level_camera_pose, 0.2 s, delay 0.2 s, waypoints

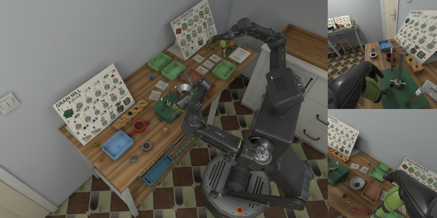R 287 971 1110, -15 97 -20, -80 0 60, 96, tips 15 -12 123, 21 106 124, 4 106 125, -13 107 122, -28 104 102. L 53 1164 869, -38 87 32, 62 -1 79, 20, tips 15 -22 124, 15 -72 126, 6 -44 74, -10 -40 66, -21 -39 60. Base. Camera 1287, -1 81 59, 100 1 0
R572743528485597480420500560096t500500500i500500500m500500500r500500500l500500500 L513791467462587532562499579020t500500500i500500500m500500500r500500500l500500500 B500500500

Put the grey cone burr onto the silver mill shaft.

L514790466461587531562499579019t501500500i499500500
